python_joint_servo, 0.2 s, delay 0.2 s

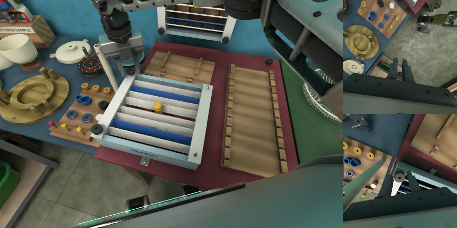R joints 98 -3 -115 56 -68 74 46, 523 26 88, 0 0 -100, 14 -99 0, 37. L joints 113 77 -84 114 -73 113 -49, 340 349 277, 0 0 -100, -100 0 0, 13. Torso joints 358. Base. Head -13 57. Camera 108 -16 438, 52 -12 -84, -23 -97 0
right.servo_j([1.716, -0.053, -2.005, 0.973, -1.189, 1.300, 0.796])
right.gripper.move(0.037)
left.servo_j([1.965, 1.341, -1.465, 1.994, -1.273, 1.974, -0.854])
left.gripper.move(0.013)
torso.move(0.358)
base.move(0.000, 0.000, 0.000)
head.move(-0.231, 1.002)

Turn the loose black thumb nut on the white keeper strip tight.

right.servo_j([1.687, -0.042, -1.945, 0.972, -1.252, 1.332, 0.123])
